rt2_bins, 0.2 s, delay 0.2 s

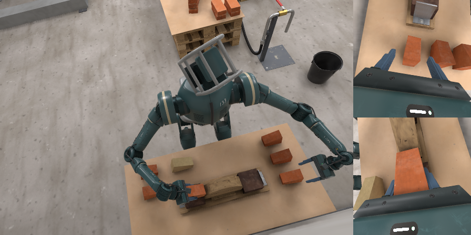R 451 -180 143, -2 62 -78, 100 4 0, 54. L 477 414 130, -4 -62 -79, -100 6 0, 83. Base. Camera 679 -173 1338, -50 0 -86, 19 97 -12

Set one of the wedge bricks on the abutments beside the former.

0 128 128 119 128 128 128 153 126 121 104 128 128 128 63 128 128 128
